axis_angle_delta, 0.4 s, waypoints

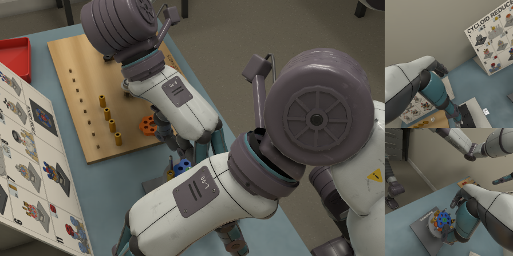R 626 42 928, -1 1 -100, -40 92 2, 36, tips 23 19 141, 23 97 142, 9 54 92. L 734 276 1047, 0 0 -100, -100 0 0, 119, tips 22 14 152, 30 -130 154, 6 -130 154. Camera 824 529 1538, -27 -65 -72, -93 37 1

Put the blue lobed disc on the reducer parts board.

right position: 0.0 0.0 -3.2; rotation: 0.75 -0.51 0.42 0.1; gripper: 3.5; thumb: 0.0 0.0 0.0; index: 0.0 0.0 0.0; middle: 0.0 0.0 0.0
left position: 0.0 0.0 0.0
